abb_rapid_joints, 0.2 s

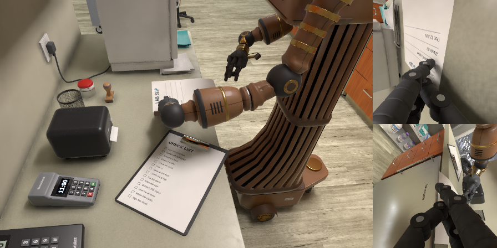R joints -44 -6 109 75 -60 -89, 245 -12 915, 43 83 -34, 43 14 89, 0, tips 0 25 136, 23 10 156, 0 32 156, -23 10 156. L joints 15 12 67 -113 85 84, 537 152 900, 6 -82 -57, -5 57 -82, 0, tips 0 -29 138, 23 -9 155, 0 -39 157, -23 -9 155. Torso joints 931. Camera 539 932 1551, -7 -73 -69, -100 10 0
T_ROB_R: MoveAbsJ [-43.7,-6.3,109.3,75.3,-59.6,-89.2], vmax, fine, tool0;
T_ROB_R: g_MoveTo 0.0;
T_ROB_R: Set_thumb [0.0,25.0,136.0];
T_ROB_R: Set_index [23.0,9.6,155.6];
T_ROB_R: Set_middle [0.0,32.3,155.7];
T_ROB_R: Set_ring [-23.0,9.6,155.6];
T_ROB_L: MoveAbsJ [14.8,11.7,66.6,-113.1,85.5,83.5], vmax, fine, tool0;
T_ROB_L: g_MoveTo 0.0;
T_ROB_L: Set_thumb [0.0,-28.6,137.8];
T_ROB_L: Set_index [23.0,-8.9,155.5];
T_ROB_L: Set_middle [0.0,-39.5,157.1];
T_ROB_L: Set_ring [-23.0,-8.9,155.4];
Set_torso [931.4];

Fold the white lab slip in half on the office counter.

T_ROB_R: MoveAbsJ [-43.6,-6.3,109.4,75.2,-59.7,-89.1], vmax, fine, tool0;
T_ROB_R: Set_thumb [0.0,31.8,129.1];
T_ROB_R: Set_index [23.0,9.0,155.3];
T_ROB_R: Set_middle [0.0,18.9,154.4];
T_ROB_R: Set_ring [-23.0,9.0,155.3];
T_ROB_L: MoveAbsJ [12.3,9.6,70.3,-115.1,85.7,84.7], vmax, fine, tool0;
T_ROB_L: Set_thumb [0.0,-38.5,129.6];
T_ROB_L: Set_index [23.0,-6.0,154.7];
T_ROB_L: Set_middle [0.0,-16.3,157.0];
T_ROB_L: Set_ring [-23.0,-6.0,154.7];
